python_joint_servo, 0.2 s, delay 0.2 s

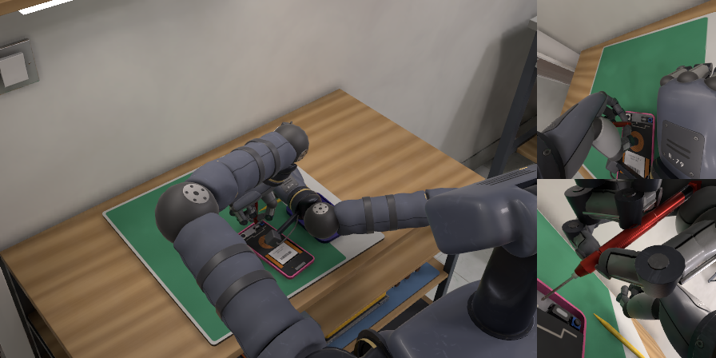R joints 70 12 -92 79 -19 -60 83, 718 36 835, 77 -5 -64, 62 31 73, 0, tips 35 65 102, 21 42 64, 5 40 64, -10 38 59, -22 38 55. L joints 103 17 -110 80 87 -93 119, 584 110 847, -19 -14 -97, -47 -86 22, 0, tips 18 -36 106, 18 -57 108, 6 -45 63, -10 -43 56, -22 -42 51. Torso joints 560. Base. Camera -283 470 1796, 69 -31 -66, -39 -92 2
right.servo_j([1.214, 0.218, -1.600, 1.377, -0.340, -1.040, 1.455])
right.gripper.move(0.000)
right.move_thumb(0.035, 0.065, 0.102)
right.move_index(0.021, 0.042, 0.064)
right.move_middle(0.005, 0.040, 0.064)
right.move_ring(-0.010, 0.038, 0.059)
right.move_little(-0.022, 0.038, 0.055)
left.servo_j([1.800, 0.299, -1.921, 1.390, 1.517, -1.631, 2.077])
left.gripper.move(0.000)
left.move_thumb(0.018, -0.036, 0.106)
left.move_index(0.018, -0.057, 0.108)
left.move_middle(0.006, -0.045, 0.063)
left.move_ring(-0.010, -0.043, 0.056)
left.move_little(-0.022, -0.042, 0.051)
torso.move(0.560)
base.move(0.000, 0.000, 0.000)

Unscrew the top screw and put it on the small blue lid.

right.servo_j([1.214, 0.217, -1.599, 1.377, -0.339, -1.040, 1.454])
right.move_thumb(0.034, 0.065, 0.102)
right.move_index(0.021, 0.042, 0.065)
right.move_little(-0.022, 0.037, 0.055)
left.servo_j([1.818, 0.439, -1.915, 1.580, 1.353, -1.353, 1.423])
left.move_thumb(0.018, -0.044, 0.102)
left.move_index(0.019, -0.051, 0.105)
left.move_ring(-0.011, -0.042, 0.056)
